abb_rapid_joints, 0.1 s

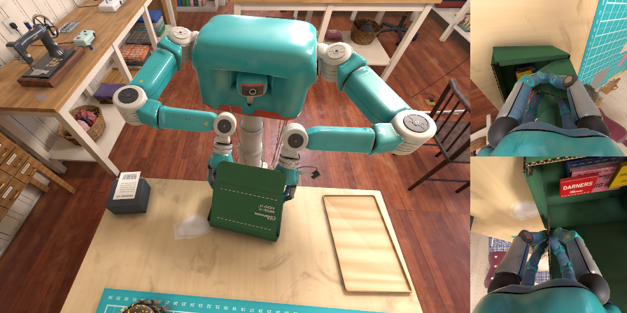R joints 81 27 -79 110 45 -91 62, 463 -29 1037, 60 0 -80, 63 61 47, 1, tips 0 -6 122, 7 0 122, 0 8 122, -7 0 122. L joints 70 54 -72 125 -130 83 139, 463 177 1038, 52 0 -85, 52 79 32, 0, tips 0 6 123, 6 0 123, 0 -8 123, -8 0 122. Torso joints 542. Base. Camera 775 121 1683, -56 -16 -81, -24 97 -2
T_ROB_R: MoveAbsJ [80.8,27.2,-79.3,110.3,45.2,-90.9,62.3], vmax, fine, tool0;
T_ROB_R: g_MoveTo 1.4;
T_ROB_R: Set_thumb [0.0,-6.4,122.0];
T_ROB_R: Set_index [7.1,0.0,122.0];
T_ROB_R: Set_middle [0.0,8.4,122.0];
T_ROB_R: Set_ring [-6.5,0.0,122.1];
T_ROB_L: MoveAbsJ [70.4,54.2,-72.2,124.6,-130.0,83.5,139.2], vmax, fine, tool0;
T_ROB_L: g_MoveTo 0.4;
T_ROB_L: Set_thumb [0.0,5.7,122.5];
T_ROB_L: Set_index [6.3,0.0,122.5];
T_ROB_L: Set_middle [0.0,-8.1,122.7];
T_ROB_L: Set_ring [-8.1,0.0,122.4];
Set_torso [541.7];
Set_base [0.0,0.0,0.0];

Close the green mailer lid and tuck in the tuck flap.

T_ROB_R: MoveAbsJ [79.4,24.9,-86.7,113.1,32.2,-93.6,67.6], vmax, fine, tool0;
T_ROB_R: g_MoveTo 0.0;
T_ROB_R: Set_thumb [-1.0,21.5,98.1];
T_ROB_R: Set_index [-30.9,1.0,82.0];
T_ROB_R: Set_middle [-2.0,-27.5,86.0];
T_ROB_R: Set_ring [29.5,1.0,86.1];
T_ROB_L: MoveAbsJ [66.5,53.9,-76.6,130.0,-145.2,84.6,143.4], vmax, fine, tool0;
T_ROB_L: g_MoveTo 0.0;
T_ROB_L: Set_thumb [0.0,-22.3,98.5];
T_ROB_L: Set_index [-31.6,1.0,79.5];
T_ROB_L: Set_middle [0.0,29.9,85.6];
T_ROB_L: Set_ring [29.7,1.0,84.4];
Set_base [-0.1,0.0,0.0];
